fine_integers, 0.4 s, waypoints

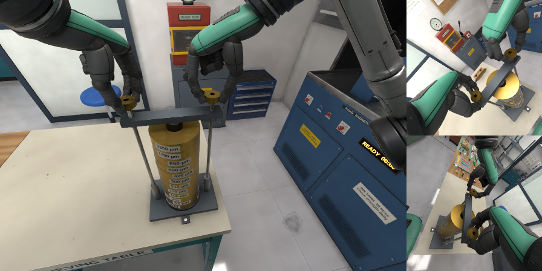R 404 -84 1155, -1 0 -100, 37 93 0, 22, tips 16 26 124, 24 61 125, 6 64 125, -10 43 56, -22 41 51. L 406 66 1156, -1 -1 -100, -94 35 0, 22, tips 16 -29 124, 24 -66 125, 6 -64 125, -10 -43 56, -22 -42 51. Base. Camera 136 -16 1311, 72 -15 -68, -18 -98 2
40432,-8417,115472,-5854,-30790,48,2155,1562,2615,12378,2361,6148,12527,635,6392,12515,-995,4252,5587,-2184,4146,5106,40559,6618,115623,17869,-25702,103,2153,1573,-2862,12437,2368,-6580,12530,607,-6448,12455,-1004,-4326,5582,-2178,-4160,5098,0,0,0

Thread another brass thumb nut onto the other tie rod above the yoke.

40409,-8435,115082,-5827,-30801,25,663,1741,4535,11801,2194,5251,12228,645,5433,12176,-1007,4273,5572,-2110,4062,5176,40417,6642,115245,17878,-25700,114,647,1804,-4906,11818,2189,-5411,12161,593,-5740,12173,-996,-4286,5572,-2112,-4075,5165,12,8,2
